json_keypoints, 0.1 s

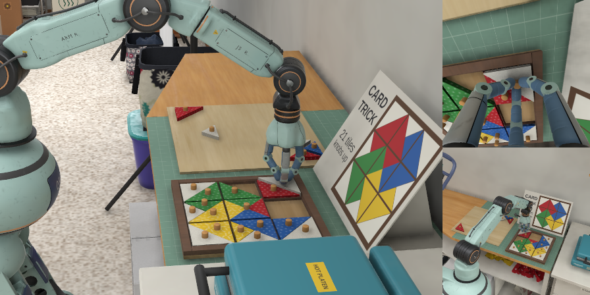R 631 -130 42, -1 0 -100, 77 -64 0, 8, tips 0 -10 146, 11 7 146, -10 6 146. Base. Camera 249 -1655 842, 14 90 -42, 99 -14 2
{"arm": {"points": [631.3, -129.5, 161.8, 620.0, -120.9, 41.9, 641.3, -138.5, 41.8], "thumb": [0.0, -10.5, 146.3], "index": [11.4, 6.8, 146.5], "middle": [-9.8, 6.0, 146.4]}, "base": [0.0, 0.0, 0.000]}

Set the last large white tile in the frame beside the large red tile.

{"arm": {"points": [631.2, -129.5, 156.8, 622.9, -123.4, 36.8, 638.4, -136.1, 36.8], "thumb": [0.0, 2.8, 139.0], "index": [-6.6, -3.9, 135.0], "middle": [8.1, -4.1, 134.4]}}
